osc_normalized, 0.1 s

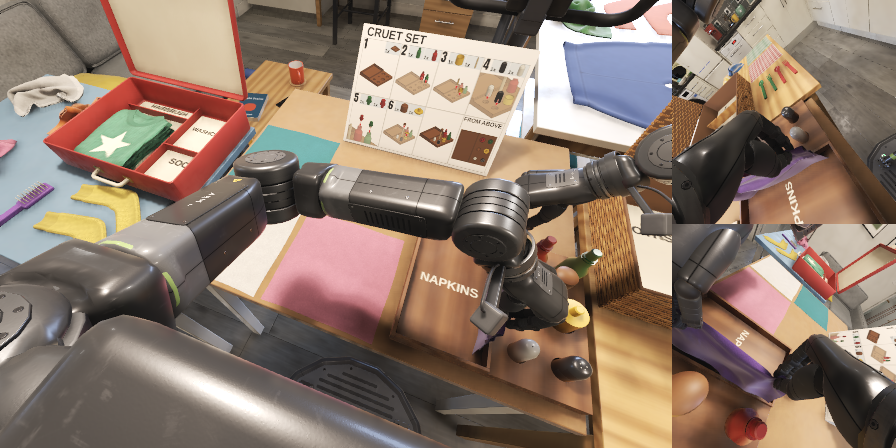R 472 -182 144, -1 -1 -100, 3 100 -1, 0, tips 15 38 125, 22 49 125, 4 48 126, -13 47 122, -27 49 109. L 290 -177 143, 0 -1 -100, 3 100 -1, 0, tips 14 -43 123, 22 -54 126, 4 -54 124, -13 -48 122, -28 -51 109. Base. Head 20 54. Camera 81 23 607, 51 20 -84, 34 -94 -2

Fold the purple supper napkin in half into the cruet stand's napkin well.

[0.000, 0.031, -0.028, -0.011, 0.005, -0.001, 1.00, 0.000, 0.000, 0.000, 0.000, 0.000, 0.000, 0.000, 0.000, 0.000, 0.000, 0.000, 0.000, 0.000, 0.000, 0.000, 0.000, 0.033, -0.030, -0.014, 0.003, 0.001, 1.00, 0.000, 0.000, 0.000, 0.000, 0.000, 0.000, 0.000, 0.000, 0.000, 0.000, 0.000, 0.000, 0.000, 0.000, 0.000, 0.000, 0.000, 0.000, 0.000, 0.000]
